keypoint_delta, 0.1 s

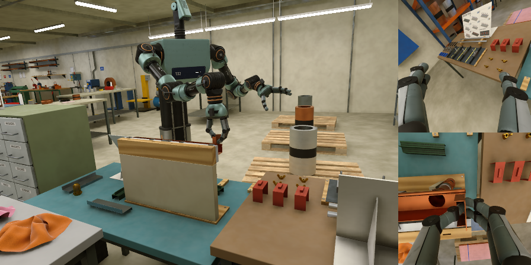R 60 283 1048, 3 100 -4, 87 -5 -48, 0, tips 0 -6 144, 12 6 146, -12 6 146. L 404 188 1417, 38 39 -84, -85 52 -14, 126, tips 0 75 145, 12 -74 147, -12 -74 147. Base. Camera 614, -1 23 97, 100 6 0

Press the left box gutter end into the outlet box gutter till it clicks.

R500500499500500500500500500t500521488i500481490m500481490 L500500500 B500500500
